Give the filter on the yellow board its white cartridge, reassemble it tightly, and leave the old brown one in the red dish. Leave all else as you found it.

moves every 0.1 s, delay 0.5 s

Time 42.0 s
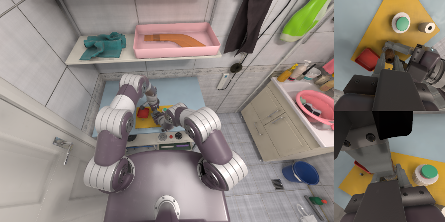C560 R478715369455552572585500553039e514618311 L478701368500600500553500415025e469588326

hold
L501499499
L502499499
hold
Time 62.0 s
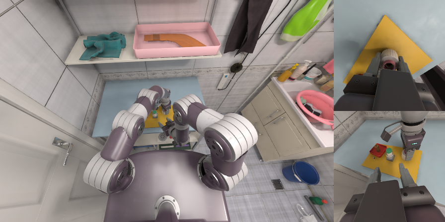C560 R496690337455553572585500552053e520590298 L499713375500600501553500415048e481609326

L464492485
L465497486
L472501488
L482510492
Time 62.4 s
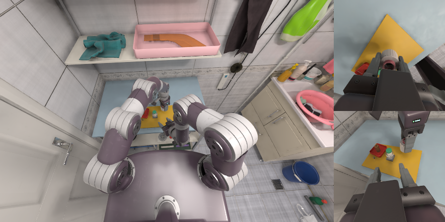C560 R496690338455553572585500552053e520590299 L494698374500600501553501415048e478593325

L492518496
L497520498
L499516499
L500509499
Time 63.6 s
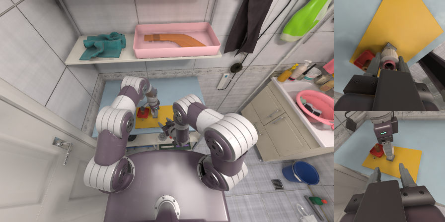C560 R496690338455553572585500552053e520590299 L478706367500600500553500415048e469593326

hold
L500499499500507500500
L500499499500515500500
L500499499500524500500
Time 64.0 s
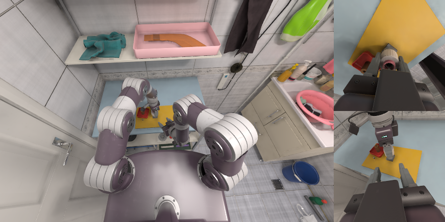C560 R496690338455553572585500552053e520590299 L478708367500600500553500415048e469595326

L500499499500533500500
L500499499500541500500
L500499499500546500500
L500499499500548500500
L500499499500548500500
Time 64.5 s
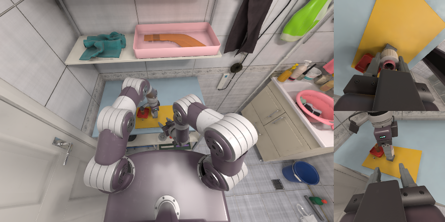C560 R496690338455553572585500552053e520590298 L478708367500600500534500406048e469595326

L500499499500549500500
L500499499500548499500
L500499499500548499500
L500499499501547499500
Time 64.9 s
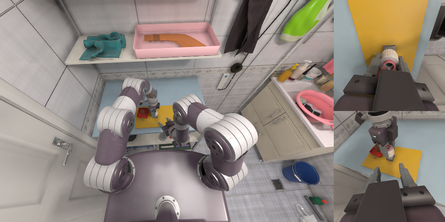C560 R496690338455553572585500552053e520590299 L478708367500600500468500405048e469595326

L500499499501542500500
L500499499500534500500
L500499499500520500500
hold
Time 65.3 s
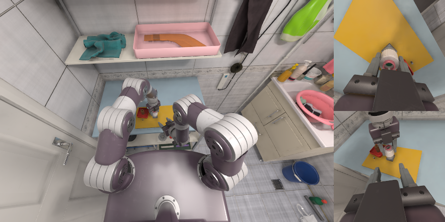C560 R496690338455553572585500552053e520590299 L478708367500600500417500444048e469596326

hold
L500499499500500500516
hold
hold
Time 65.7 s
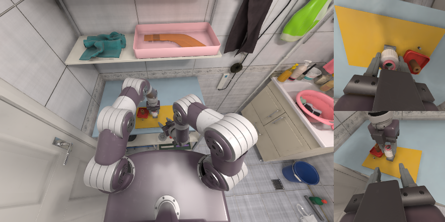C560 R496690338455553572585500552053e520590299 L478708367500600500400500498048e469595326

hold
L500499499500497500500
L500499499500479500500
L500499499500460500500
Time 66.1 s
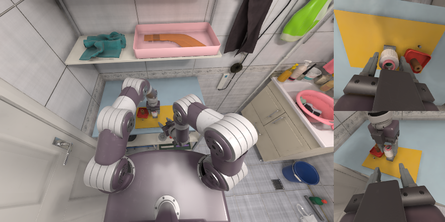C560 R496690338455553572585500552053e520590299 L478709367500600500400500500064e469595326

L500499499500450500500
L500499499500447500500
L500499499500447500500
L501499499500447501500
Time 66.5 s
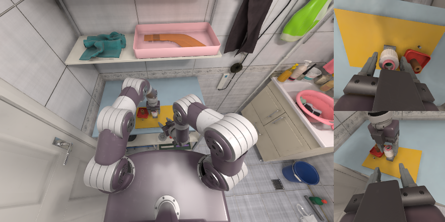C560 R496690338455553572585500552053e520590299 L478708367500600500401500487064e469595326

L501499499499447501500
L500499499500447500500
L500499499500447500500
L500499499500447500500
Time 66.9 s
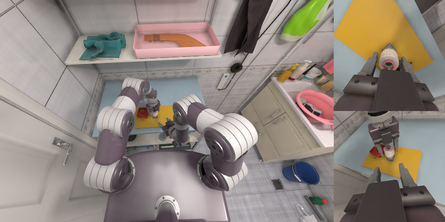C560 R496690338455553572585500552053e520590299 L478708367501600500439501421064e469595326

L500499499500447500500
L500499499500446500500
L500499499500447501500
L500499499500447501500
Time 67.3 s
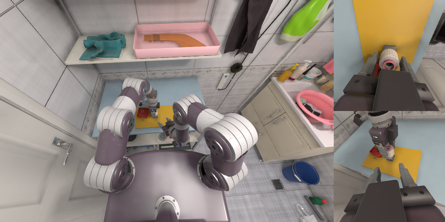C560 R496690338455553572585500552053e520590299 L478708367500600500505500400064e469595326

L500499499500447500500
L500499499500447500500
L500499499500447500500
L500499499500447500500
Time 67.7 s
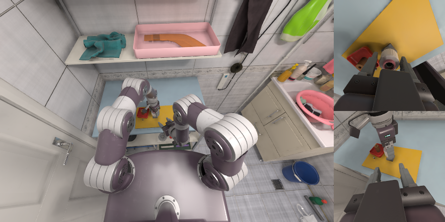C560 R496690338455553572585500552053e520590299 L478708367500600500582500443064e469595326

L500499499500447500500
L500499499500447500500
L500500499500447500500
L500499499500447500500
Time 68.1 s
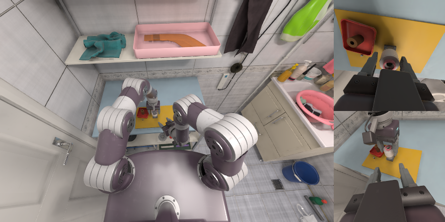C560 R496690338455553572585500552053e520590299 L478708367500600500598500521064e469595326

L501499499500446500500
L501499499500447501500
L500499499500447501500
L500499499500447500500
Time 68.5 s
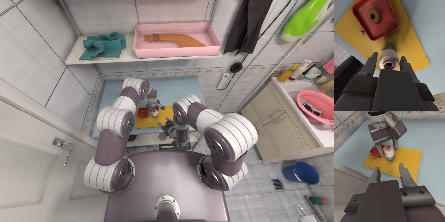C560 R496690338455553572585500552053e520590299 L478708367500600500561500579064e469595326

L500499499500446500500
L500499499500449501500
L500499499500459501500
L500499499501470500500
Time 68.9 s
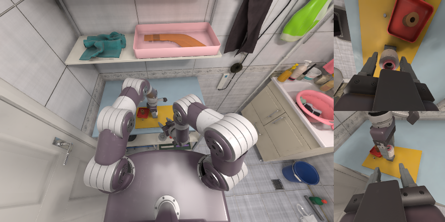C560 R496690338455553572585500552053e520590299 L478708367500600500474500597064e469596326

L500499499501484500500
L500499499500495500500
hold
L500499499500500500460
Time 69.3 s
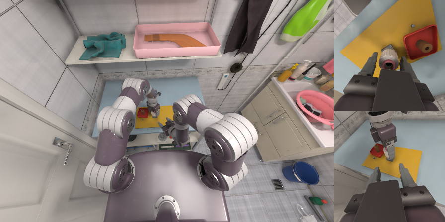C560 R496690338455553572585500552053e520590299 L478708367500600499416500554064e469596326

L500499499500500500460
L500499499500501500460
L500499499500501500490
L500499499500502500490
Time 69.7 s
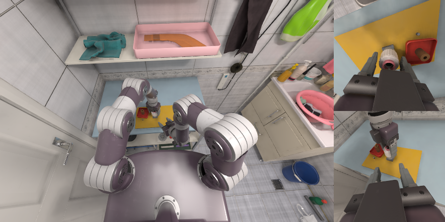C560 R496690338455553572585500552053e520590299 L478708367500600500409500541064e469595326

L500499499500514500490
L500500499500528500500
L500500499500541500500
L500500499500549500500
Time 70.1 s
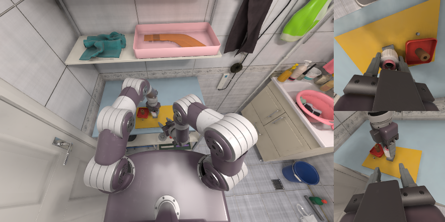C560 R496690338455553572585500552053e520590299 L478708367500600500409500542048e469595326

L500500499500553499500
L500500499500554499500
L500500499500554499500
L500500498500554500500
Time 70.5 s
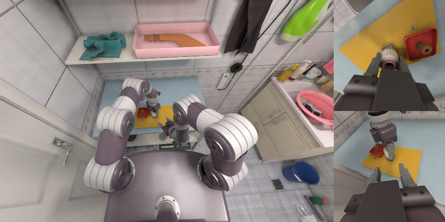C560 R496690338455553572585500552053e520590299 L478708367500600500432500573048e469596326

L501500498500554500500
L500500498500555500500
L500500498499554499500
L500499498499554499500
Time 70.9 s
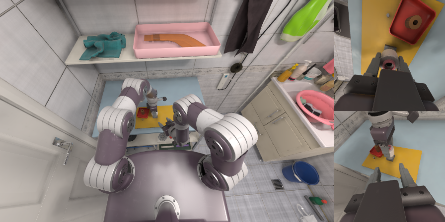C560 R496690338455553572585500552053e520590299 L478709367500600500496500600048e469596326

L500500498499554500500
L500500498499554500500
L500500498500554500500
L500500498500554500500
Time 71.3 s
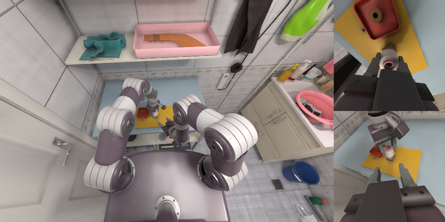C560 R496690338455553572585500552053e520590299 L478709367500600501571499570048e469595326

L500500498499555500500
L500500498499555500500
L500500498500554500500
L499500498500554500500
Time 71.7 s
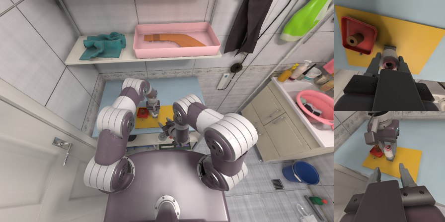C560 R496690337455553572585500552053e520590298 L478709367501600500600499496048e469596326

L499500498500554501500
L499500498500554501500
L499499499500554500500
L499499499499554500500
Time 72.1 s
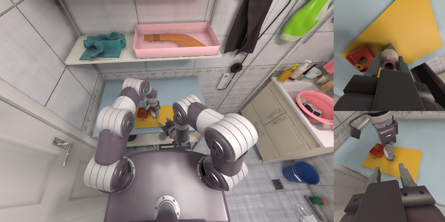C560 R496690338455553572585500552053e520590298 L478709367501600500557500418048e469596326

L499500499500554501500
L500500499501554500500
L499500499500554500500
L499500499500553500500
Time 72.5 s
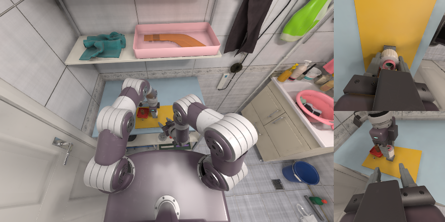C560 R496690338455553572585500552053e520590299 L478709367501600500478501402048e469596326

L500500499500545500500
Re500500499 L500499499500535500500e501499503
R500499499 L500499499500520500500
hold
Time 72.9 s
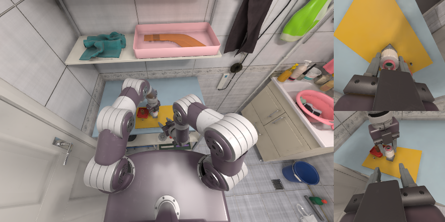C560 R496690338455553572585500552053e520590299 L478709367501600500414500450048e469596326

hold
hold
L500499499500500500516
hold
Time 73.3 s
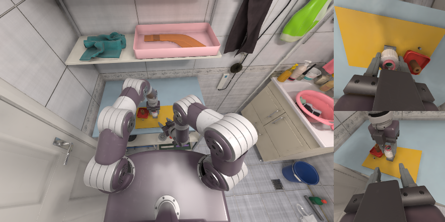C560 R496691338455553572585500552053e520591298 L478710367500600500400500500048e469597327

hold
hold
L500499499500489500500
L500499499500468500500
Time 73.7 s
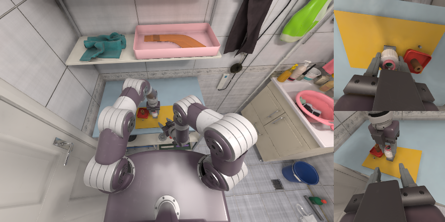C560 R496691338455553572585500552053e520591298 L478710367500600500400500501062e469597327

L500499499500454500500
L500499499500448501500
L500499499500447501500
L500499500500447500500
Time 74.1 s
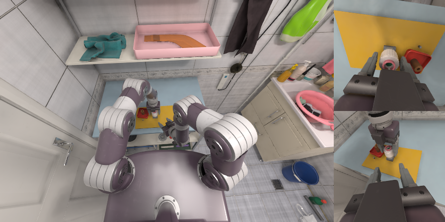C560 R496691338455553572585500552053e520591298 L478710367500600500400500498064e469597327

L500499500500447500500
L500499499500447501500
L500499499500447501500
L500499499500446500500
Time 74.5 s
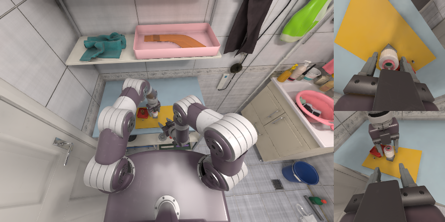C560 R496691338455553572585500552053e520591298 L478710367500600500431500427064e469596327

L500499499500446500500
L500499499500447500500
L501499499500447500500
L500499499500447501500
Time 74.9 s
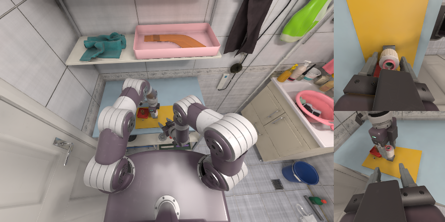C560 R496691338455553572585500552053e520591298 L478710367500600500495500400064e469597327

L500499499500447501500
L500500499500447500500
L500499499500447500500
L500499499500447500500
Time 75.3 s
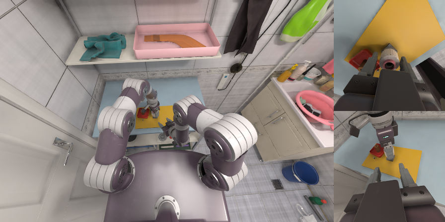C560 R496691338455553572585500552053e520591298 L478710367501600500576500436064e469596327

L501499499500447500500
L500499499500446500500
L500499499500446500500
L500499499500447500500
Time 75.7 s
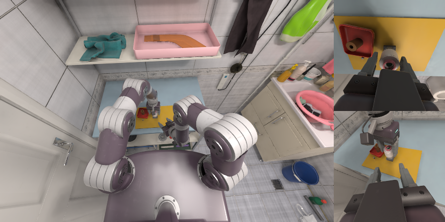C560 R496691338455553572585500552053e520591298 L478710367500600500599500511064e469597327

L500499499500447500500
L500499499500447501500
L500499499500447501500
L501499499500447500500
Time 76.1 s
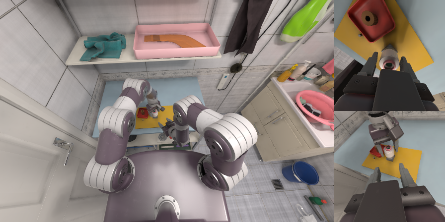C560 R496691338455553572585500552053e520591298 L478710367500600500560500580064e469597327

L500499499500447500500
L500499499500446501500
L500499499500453501500
L500499499501464500500
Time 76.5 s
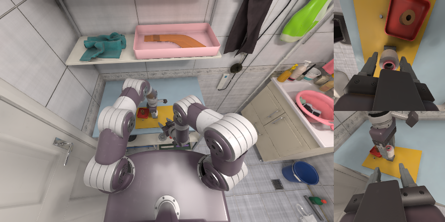C560 R496691338455553572585500552053e520591298 L478710367500600500494500600064e469597327

L500499499501477500500
L500499499500490500500
hold
hold
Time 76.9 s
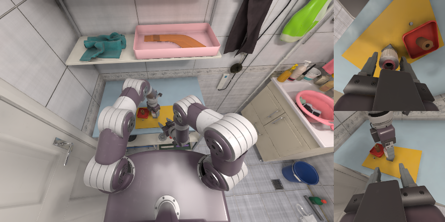C560 R496691338455553572585500552053e520591298 L478710367500600500419500559064e469597327

L500499499500501500460
L500499499500500500460
L500499499500500500460
L500499499500500500490
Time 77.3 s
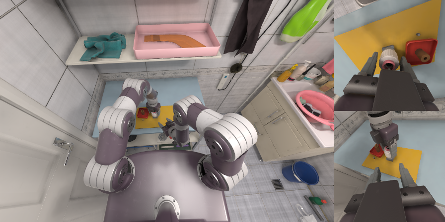C560 R496691338455553572585500552053e520591298 L478710367500600500409500540064e469597327

L500499499500508500490
L500499499500521500490
L500499499501535500500
L500499499501546500500
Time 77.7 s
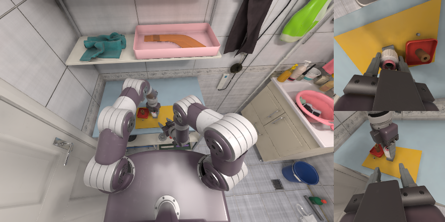C560 R496691338455553572585500552053e520591298 L478710367500600500409501541048e469597327

L500499499500552500500
L501499499500553500500
L501499499500554499500
L501499499500554499500
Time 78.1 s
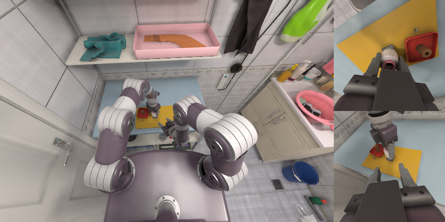C560 R496691338455553572585500552053e520591298 L478710367500600500425500566048e469597327

L500499499500554499500
L501500499500554500500
L501500499499554500500
L501499498499554500500
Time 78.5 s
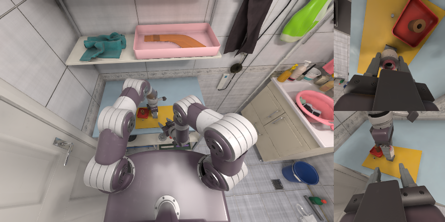C560 R496691337455553572585500552053e520591298 L478710367500600500496500600048e469597326

L500499498500554499500
L500500498500554499500
L500500498499555500500
L500500498499555500500
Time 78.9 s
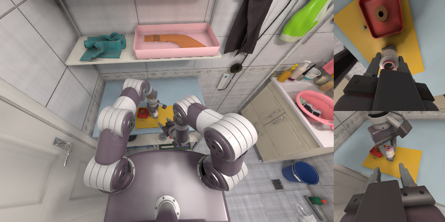C560 R496691338455553572585500552053e520591298 L478710368500600500570500571048e469597327

L500500498500554500500
L500500498500554500500
L500500498499554500500
L499500498499554500500
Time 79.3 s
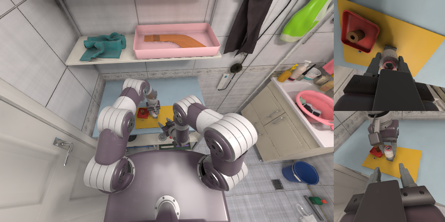C560 R496691337455553572585500552053e520591298 L478710368500600501600500497048e469597326

L499500498500554500500
L499500498500554501500
L499500498500554501500
L499499498500554500500
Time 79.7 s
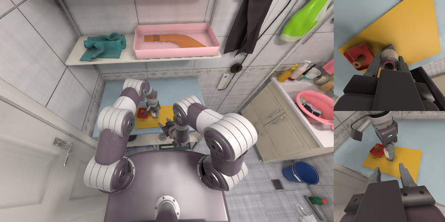C560 R496691338455553572585500552053e520591298 L478710368501600500565500424048e469597326

L499499499500554500500
L499500499500555500500
L499499499500554500500
L499499499501554500500
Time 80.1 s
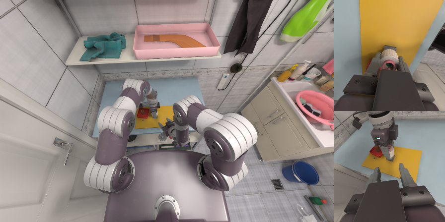C560 R496691338455553572585500552053e520591298 L478710367500600500499500400048e469597326

L499500499501550500500
L499499499500541500500
L500499499500527501500
L500499499500512501500
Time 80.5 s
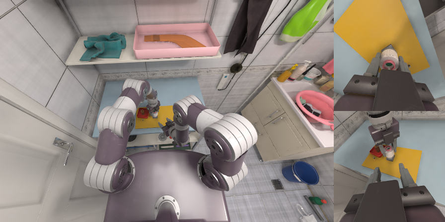C560 R496691338455553572585500552053e520591298 L478710367501600500420500441048e469597327

hold
hold
L500499499500500500516
hold
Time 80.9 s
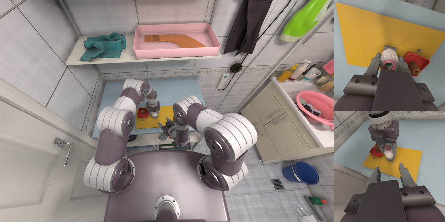C560 R496691338455553572585500552053e520591298 L478710367500600500400500497048e469597326

hold
hold
L500499500501496500500
L500499500501478500500
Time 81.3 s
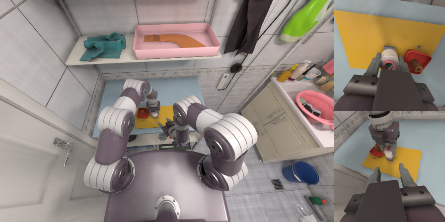C560 R496691338455553572585500552053e520591298 L478710367500600500400500500059e469597326

L500499499500460500500
L500499499500451500500
L500499499500447500500
L500499499500446500500
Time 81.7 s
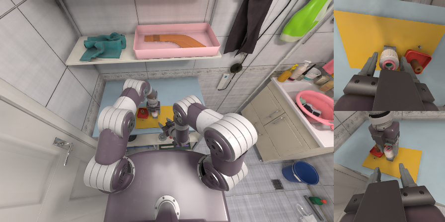C560 R496691338455553572585500552053e520591298 L478710367500600500400500498064e469597326

L500499499500447501500
L500499499500447501500
L500500499500447500500
L500500499500447500500
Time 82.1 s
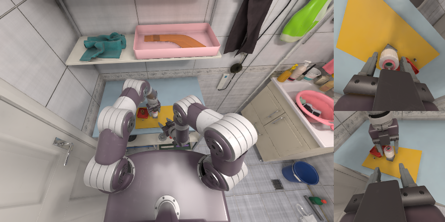C560 R496691338455553572585500552053e520591298 L478710367501600500424501434064e469597326

L500499499500447500500
L500498499500447500500
L500499499500446500500
L500499499500446500500
